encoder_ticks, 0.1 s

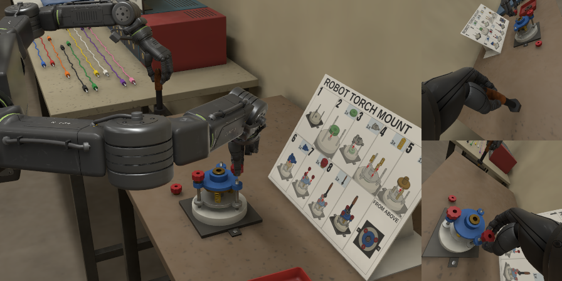R joints 98 42 -105 90 116 -47 -33, 554 -104 144, 0 0 -100, 32 95 0, 20, tips 12 22 104, 20 55 105, 5 54 105, -9 35 47, -18 35 43. L joints 103 87 -99 109 104 -58 -21, 464 361 189, 0 0 -100, -76 65 0, 15, tips 12 -24 104, 17 -53 106, 4 -51 106, -10 -45 102, -23 -46 92. Torso joints 703. Base. Camera 260 -1041 715, 22 86 -46, 97 -25 -2
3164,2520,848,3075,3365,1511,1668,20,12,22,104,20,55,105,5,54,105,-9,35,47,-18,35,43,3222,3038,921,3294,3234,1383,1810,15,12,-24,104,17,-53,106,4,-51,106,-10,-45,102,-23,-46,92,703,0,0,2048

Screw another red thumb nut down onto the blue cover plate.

3147,2510,849,3065,3359,1519,1660,5,15,42,98,18,43,102,5,44,101,-9,36,47,-18,35,43,3222,3039,921,3294,3235,1382,1810,0,13,-38,100,17,-39,102,4,-49,104,-10,-45,102,-23,-46,92,703,0,0,2048
